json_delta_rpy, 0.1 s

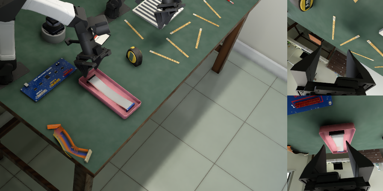R 280 -58 61, 52 0 -85, -10 99 -6, 60. L 324 325 118, 58 -17 -80, -22 91 -35, 75. Camera 1007 -873 1337, -31 54 -78, 74 66 17

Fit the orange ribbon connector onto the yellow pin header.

{"right": {"position": {"x": 2.4, "y": -9.1, "z": 3.6}, "rotation": {"roll": -2.6, "pitch": 0.4, "yaw": 2.8}, "grip": 0.80}}
